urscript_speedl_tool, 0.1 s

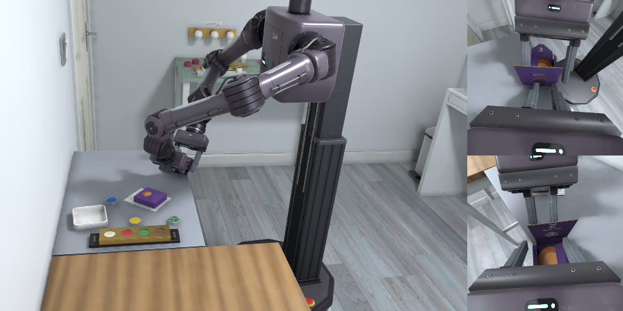R -115 750 1433, -24 70 -67, -94 0 34, 70. L -127 747 1401, 24 71 66, 94 0 -33, 24. Base. Camera 778, 4 44 90, 100 -8 0

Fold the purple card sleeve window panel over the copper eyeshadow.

speedl(in_tool([0.004, 0.007, -0.009, 0.12, 0.03, -0.14]), a=5) # right
rq_move(92) # right
speedl(in_tool([-0.054, -0.010, -0.036, 0.09, 0.00, -0.10]), a=5) # left
rq_move(199) # left
set_base([0.000, 0.000, 0.00])
